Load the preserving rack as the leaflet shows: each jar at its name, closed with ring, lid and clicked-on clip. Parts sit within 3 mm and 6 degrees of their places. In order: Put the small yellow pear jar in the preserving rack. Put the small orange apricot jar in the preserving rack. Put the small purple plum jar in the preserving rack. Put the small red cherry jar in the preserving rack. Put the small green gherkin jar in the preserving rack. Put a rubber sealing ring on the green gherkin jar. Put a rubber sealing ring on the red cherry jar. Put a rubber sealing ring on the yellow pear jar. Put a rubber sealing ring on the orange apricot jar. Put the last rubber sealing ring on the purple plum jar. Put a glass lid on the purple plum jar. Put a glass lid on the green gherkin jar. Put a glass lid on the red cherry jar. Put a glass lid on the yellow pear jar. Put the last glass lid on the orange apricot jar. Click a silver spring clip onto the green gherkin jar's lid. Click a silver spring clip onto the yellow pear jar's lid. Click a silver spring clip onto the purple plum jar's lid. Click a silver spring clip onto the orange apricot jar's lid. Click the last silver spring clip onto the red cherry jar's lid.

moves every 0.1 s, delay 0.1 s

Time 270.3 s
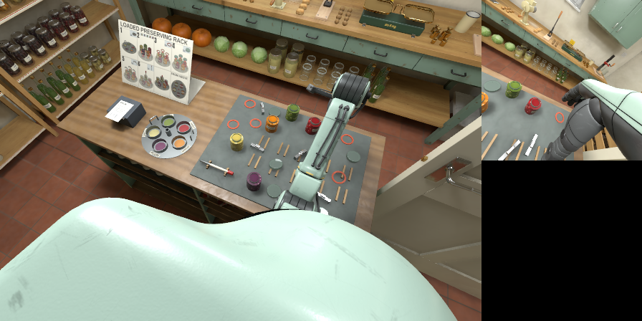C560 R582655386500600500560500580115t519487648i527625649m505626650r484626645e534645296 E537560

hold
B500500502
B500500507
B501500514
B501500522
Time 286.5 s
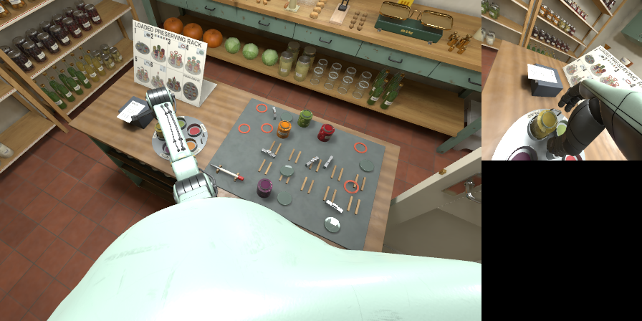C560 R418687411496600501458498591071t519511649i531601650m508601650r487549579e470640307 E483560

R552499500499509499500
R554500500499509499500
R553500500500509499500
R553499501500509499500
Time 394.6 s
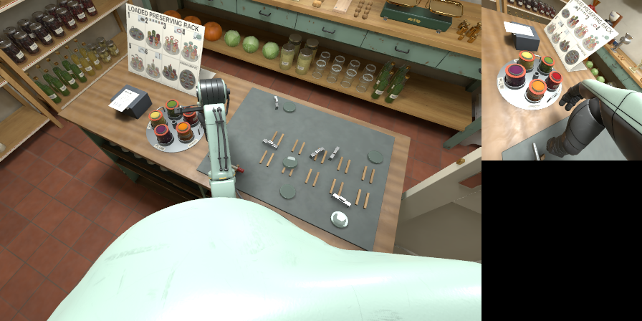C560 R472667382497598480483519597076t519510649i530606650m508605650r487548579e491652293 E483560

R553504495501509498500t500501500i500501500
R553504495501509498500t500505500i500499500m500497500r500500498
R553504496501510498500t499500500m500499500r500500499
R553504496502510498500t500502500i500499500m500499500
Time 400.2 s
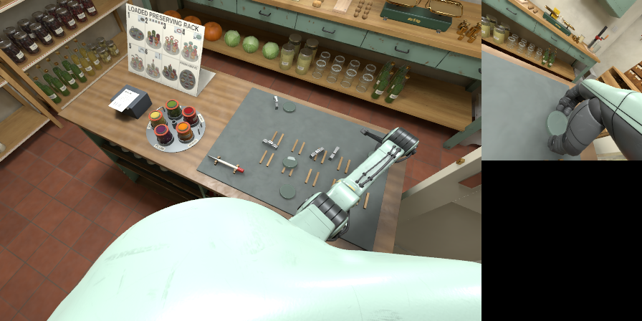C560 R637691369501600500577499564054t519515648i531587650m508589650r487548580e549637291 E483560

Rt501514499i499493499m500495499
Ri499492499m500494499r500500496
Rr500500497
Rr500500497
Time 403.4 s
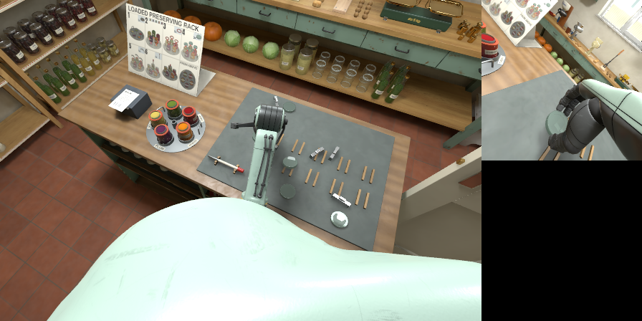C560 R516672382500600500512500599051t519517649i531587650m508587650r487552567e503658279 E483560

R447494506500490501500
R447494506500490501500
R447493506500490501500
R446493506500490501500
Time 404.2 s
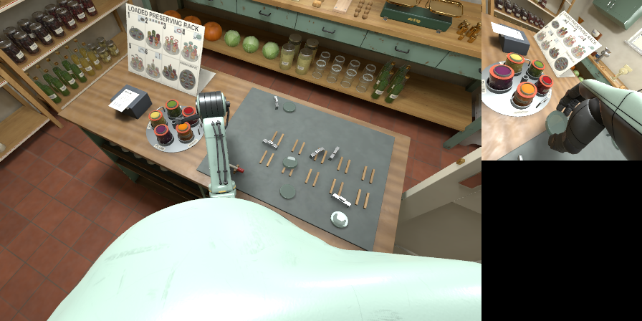C560 R469667387500600499483501599051t519517649i531587650m508587650r487552567e490655287 E483560

R447497506500491501500
R446497506500491501500
R447498506500491501500
R448499506501491501500
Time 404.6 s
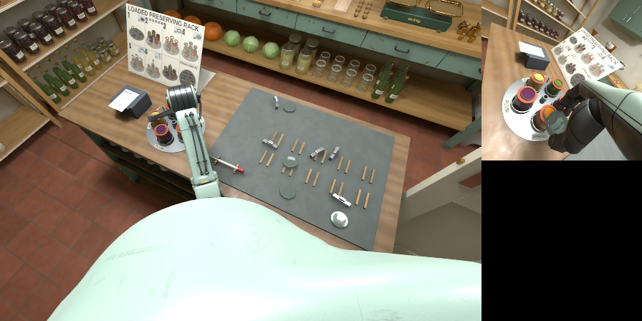C560 R445665390500600498469501595051t519517649i531587650m508587650r487552567e482651293 E483560

R452500505501491501500
R459503504500492501500
R473508503500495501500
R486511502501497501500
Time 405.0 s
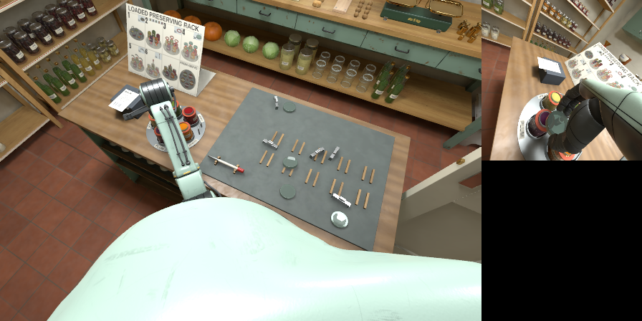C560 R424666392500600498457502590051t519517649i531587650m508587650r487552567e474647298 E483560

R494507501
hold
R501500501
hold
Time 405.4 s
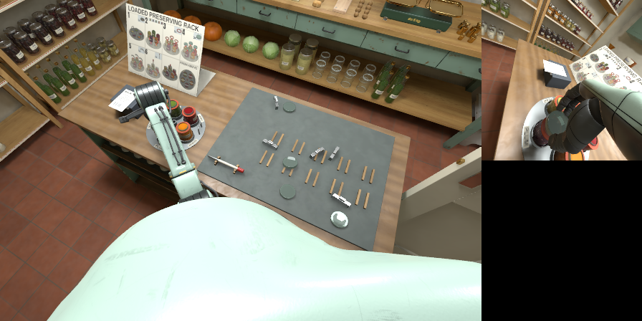C560 R420669392499600499454501589051t519517649i531587650m508587650r487552567e472647298 E483560

R501501500
R501506500499500499500
R500511501499500498500
R500511501
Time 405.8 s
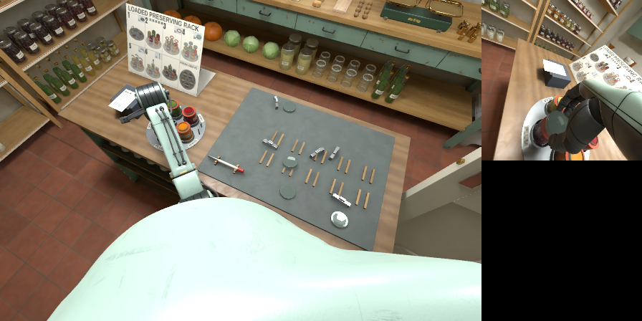C560 R420670393500600498454501589051t519517649i531587650m508587650r487552567e472647298 E483560

R500509501
R500508500
R501507500t501510499i500495499m500496499
R501505500t500503500i500498500m500499500
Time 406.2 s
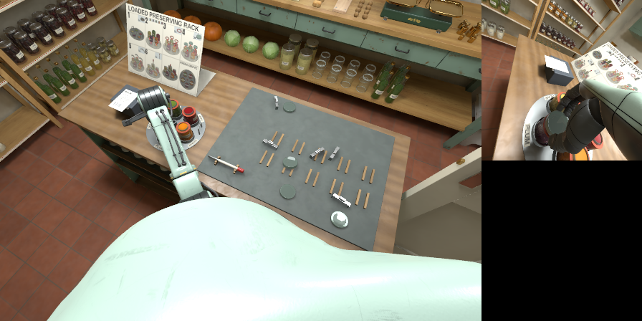C560 R420674393501600498454502589051t519517649i531587650m508587650r487552567e473647297 E483560

R500502500t500499500i500501500m500501500
hold
Ri500501500m500501500
Rt500499500i500501500m500501500
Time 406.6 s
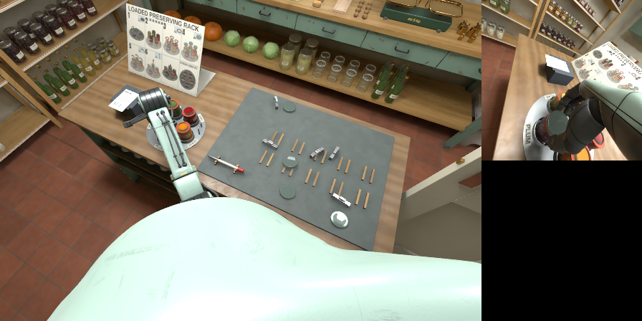C560 R420675393501600498454502589054t519516649i531588650m508589650r487552567e473647297 E483560

Rt500497500i500503500m500503500
Rt500495500i499505500m500504500
Rt500497500m500504500r500499501
Rt500501500i500505500m500504500r500498506
Rt500504500i500503500
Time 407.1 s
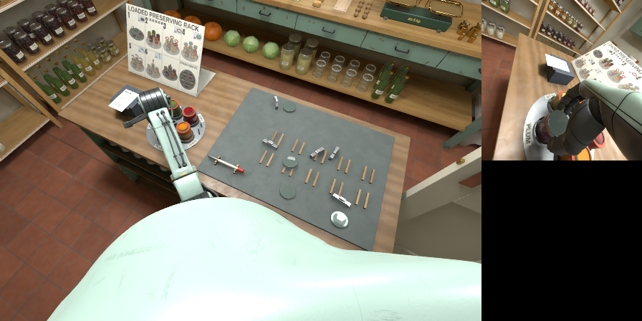C560 R420676393501600498454502589062t519512649i531593650m508593650r487552568e473647297 E483560

Rt500505500r500499506
Rr500499506
Rr500499506
hold
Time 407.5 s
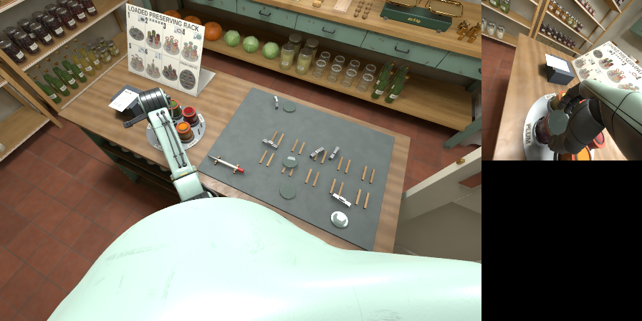C560 R420676393501600498454502589061t519516649i531596650m508595650r487549575e473647297 E483560

Rt500501500
R500498500
R501491500
R503483498500501500500t500499500i500502500m500502500
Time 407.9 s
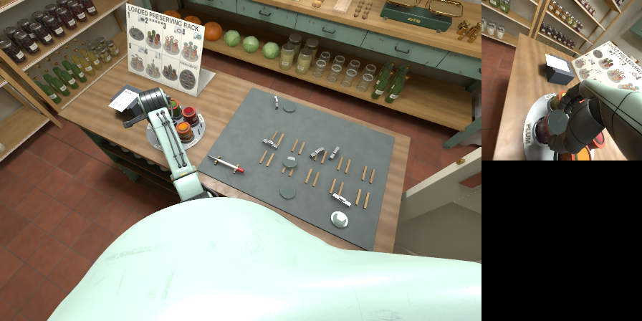C560 R420675393501600498454502589060t519516649i531596650m508595650r487549579e473647297 E483560

R514483492500505500500t500495500i500505500m500506500
R527487486500509500500t500494500i500506500m500506500
R538494479500512500500
R546499475500514499500
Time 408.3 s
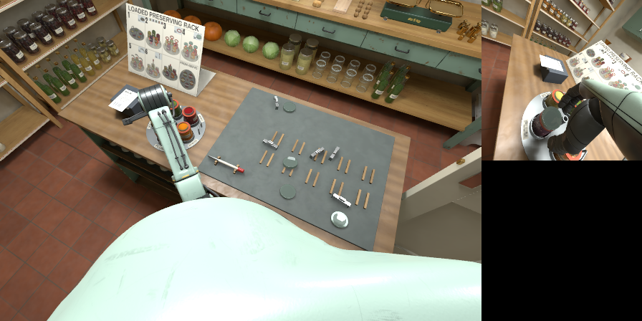C560 R426669390501600499461501592068t519513649i531600650m508600650r487549579e475649295 E483560

R549501474499515499500
R548502474499515500500
R548503474499515499500
R549503474499514499500
